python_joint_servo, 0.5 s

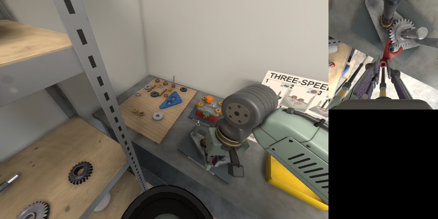R joints 113 101 -57 145 124 -98 37, 415 -142 95, 0 0 -100, 0 -100 0, 16. Torso joints 619. Base. Head 3 44. Camera 238 4 493, 72 4 -69, 5 -100 0
arm.servo_j([1.978, 1.770, -0.994, 2.522, 2.161, -1.717, 0.650])
arm.gripper.move(0.016)
torso.move(0.619)
base.move(0.000, 0.000, 0.000)
head.move(0.054, 0.766)

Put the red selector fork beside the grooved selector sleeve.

arm.servo_j([1.977, 1.762, -1.021, 2.529, 2.134, -1.707, 0.661])
arm.gripper.move(0.009)
